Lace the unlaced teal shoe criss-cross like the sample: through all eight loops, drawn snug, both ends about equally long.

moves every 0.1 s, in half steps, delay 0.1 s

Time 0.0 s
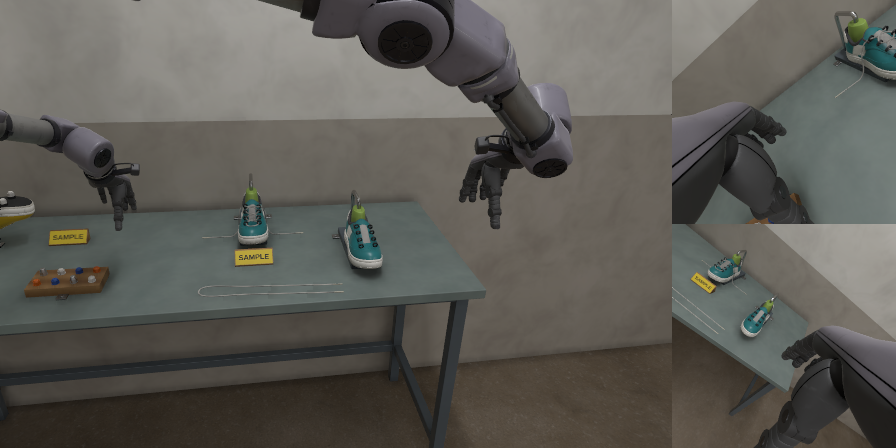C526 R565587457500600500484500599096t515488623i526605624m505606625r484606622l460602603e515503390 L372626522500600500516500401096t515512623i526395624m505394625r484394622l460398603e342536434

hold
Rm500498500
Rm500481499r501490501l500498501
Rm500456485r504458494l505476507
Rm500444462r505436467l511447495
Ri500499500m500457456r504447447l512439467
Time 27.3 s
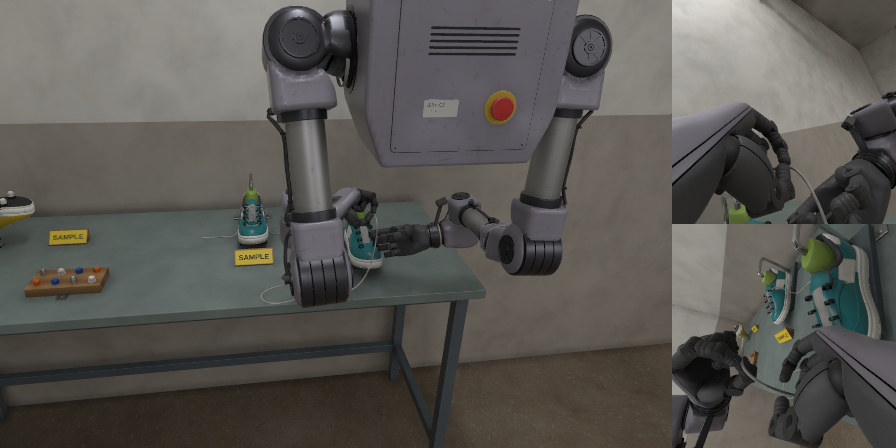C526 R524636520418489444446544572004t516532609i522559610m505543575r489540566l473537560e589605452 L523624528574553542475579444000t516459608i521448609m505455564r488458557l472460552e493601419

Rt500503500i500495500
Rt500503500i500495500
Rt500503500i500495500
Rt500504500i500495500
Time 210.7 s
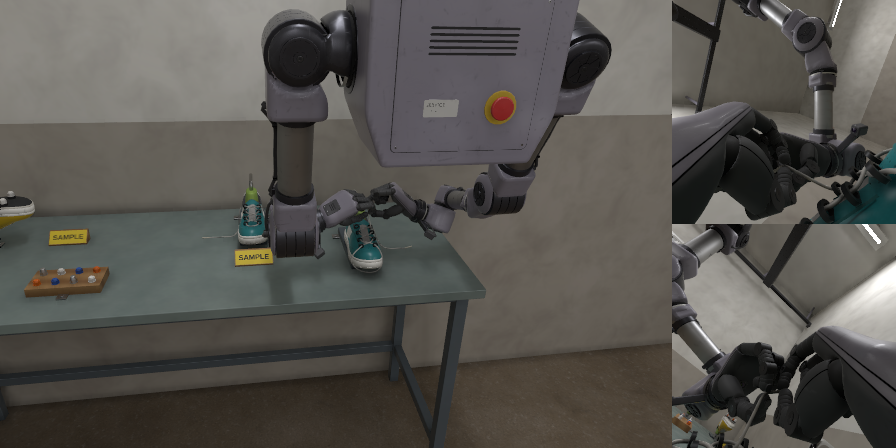C526 R520631556403525492476403490000t515539608i521552609m505543568r488541560l473538554e588597503 L523634554575528560449582527000t515462609i521447610m505457574r489460566l473462559e479604463

Lt500495500i499505499
Li499505498
Lt500495499
Lt501497498m500500499
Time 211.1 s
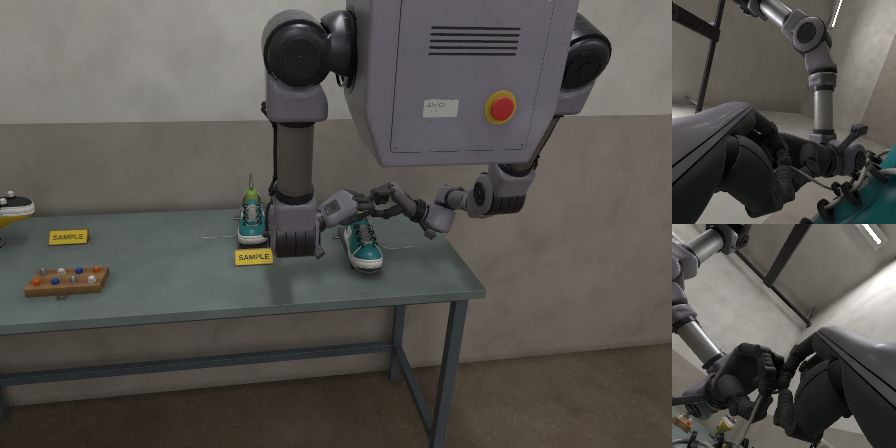C526 R520631557403525492476403490000t515540608i521552609m505543568r488541560l473538554e588597503 L523634554575528560449582527000t515460610i521450610m505457574r489460566l473462559e479604463

L500500500t501496497i500504497m500500497r500500498l500500498
Lr500500497
Rt502502499 Lm500500497l500500497
Lm500500497r500500497
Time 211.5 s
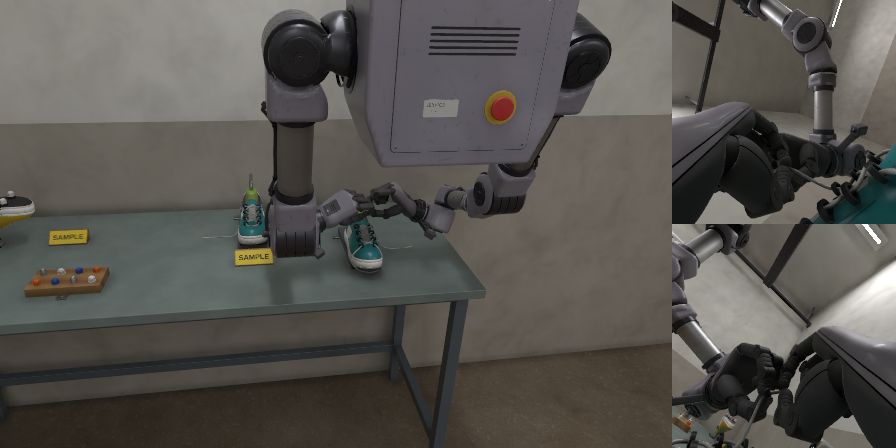C526 R520631557403525492476403490000t515540608i521552609m505543568r488541560l473538554e588597503 L523634554575528560449582527000t514461609i521450610m505457572r489460563l473462558e479604463

Ll500499498
Lm500500498r500499498
hold
Ll500500499
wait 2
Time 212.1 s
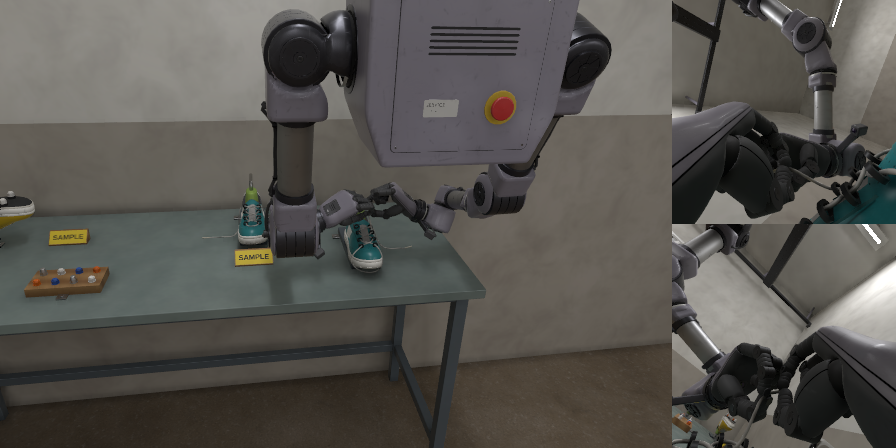C526 R520631557403525492476403490000t515540608i521552609m505543568r488541560l473538554e588597503 L523634554575528560449582527000t515461609i521450610m505456568r488459560l473462555e479604462

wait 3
Rt501501499 Lm500500499
Rt500501500i500499500
Rt500499500i500501500 Lr500500499
Lt502495497
Rt500498500i500502500 Ll500500499
Li500505497m500500499
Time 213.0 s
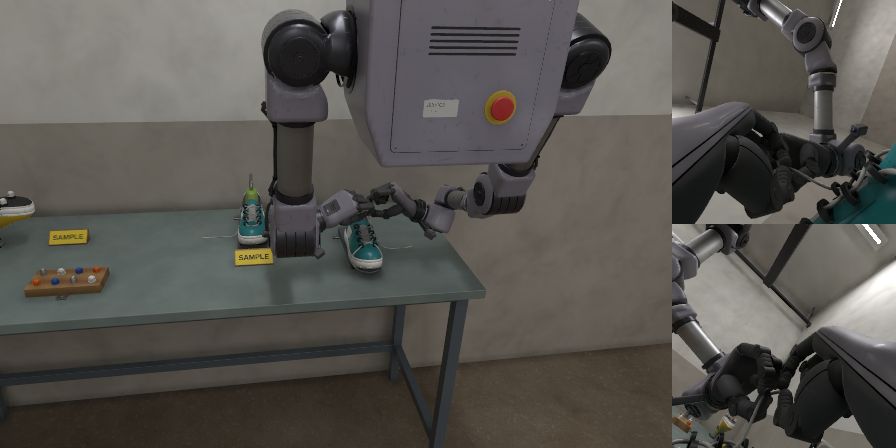C526 R520631556403525492476403490000t515539608i521552609m505543568r488541560l473538554e588597503 L523634554575528560449582527000t515461609i521450610m505456568r488459560l473462555e479604463

Rt500496500i500504500m500500501r500500501
Rt501493500i501508500m500500503r500499503l500499503
Rm500500505r500499504l500499504 Lr500500499l500499500
Rt500497500r500499504 Lm500499499
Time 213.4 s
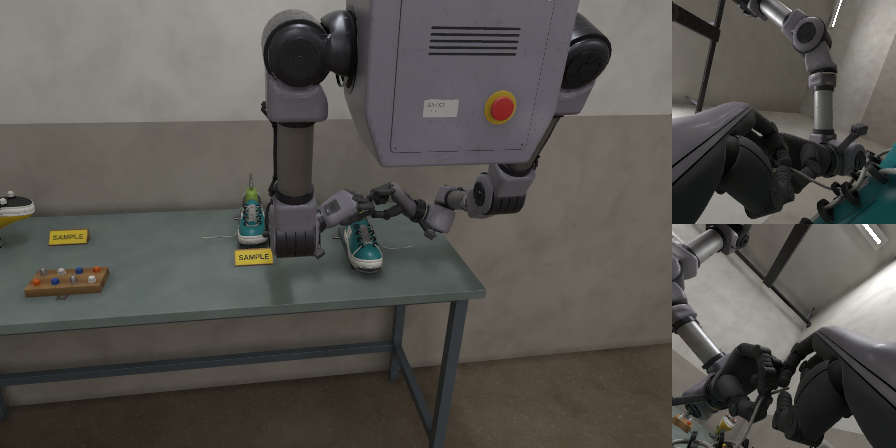C526 R520631556403525492476403490002t515533608i522558609m505543570r489540562l473538556e588597503 L523634554575528560449582527000t515461609i521450610m505456567r488459560l473462554e479604463

Rm500500503r500500503l500500502 Lt502494497l500499499
hold
Rm500500501l500500501
R502498501 Lr500499499
R508498501 Lm500500499
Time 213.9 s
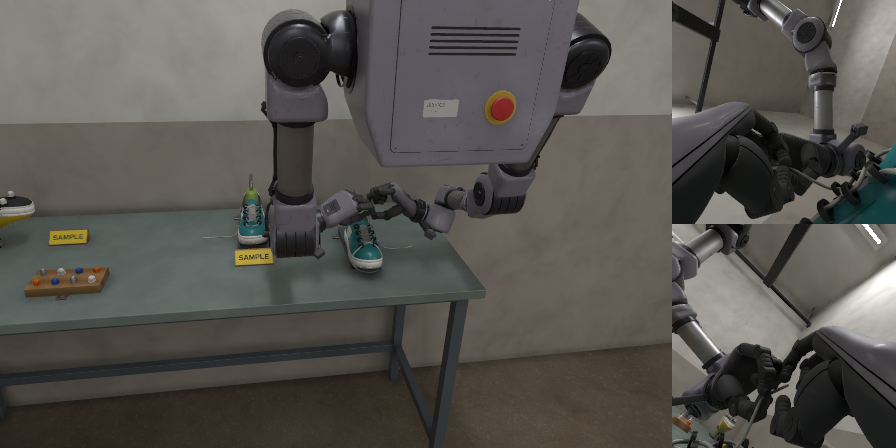C526 R520631556403525492476403490006t515532608i522561609m505543574r489540566l473538559e588597502 L523634554575528560449582527000t515461609i521450610m505455566r488459559l472460553e479604463

R522492498498502495500
R535486492494504487500 L501500498497500501500
R534482485491508479500 L498502495486500503500
R521482480489512474500 L496504494474498507500l500500499
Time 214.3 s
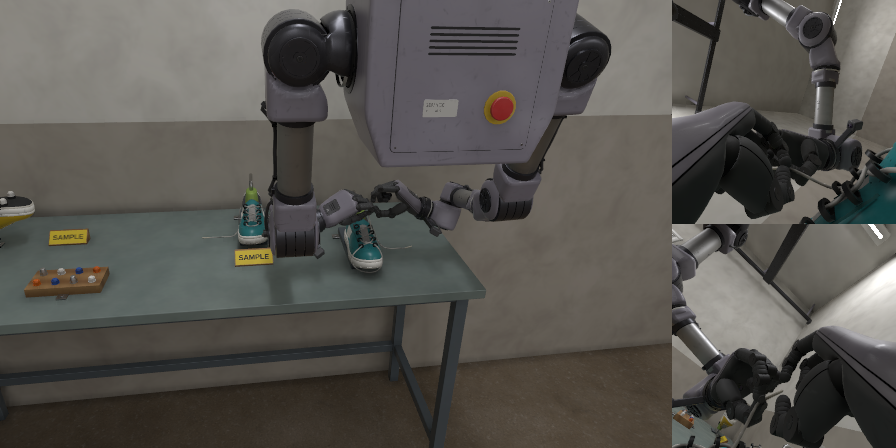C526 R525629556405531494470405493005t515532608i522561609m505543574r489540566l473537559e594602492 L523634554575529559448582525000t515461609i521450610m505455565r488458558l472460553e479605461

R510482476489514472500 L491504494467496508500
R507484471491512475500 L492504493467496508500
R503490460492510482500 L494506493467498508500
R497498454495506490500 L495504496467498508500
